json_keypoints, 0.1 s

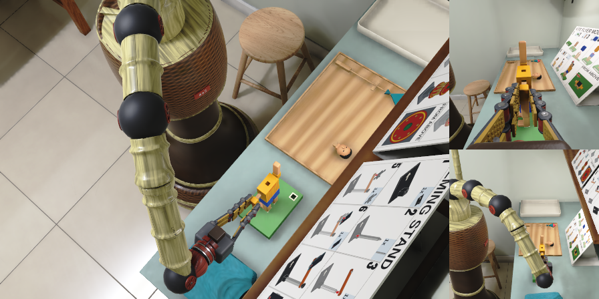R 610 -120 201, -22 92 -31, 97 23 -1, 17. Base. Camera 1010 -303 1541, -39 16 -91, 59 80 -12
{"arm": {"points": [635.9, -231.0, 238.7, 591.5, -124.4, 201.1, 627.6, -115.9, 200.9]}, "base": [0.0, 0.0, 0.000]}

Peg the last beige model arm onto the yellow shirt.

{"arm": {"points": [635.0, -226.1, 240.0, 593.9, -118.8, 202.2, 623.2, -111.8, 202.0]}, "base": [0.1, 0.1, 0.000]}
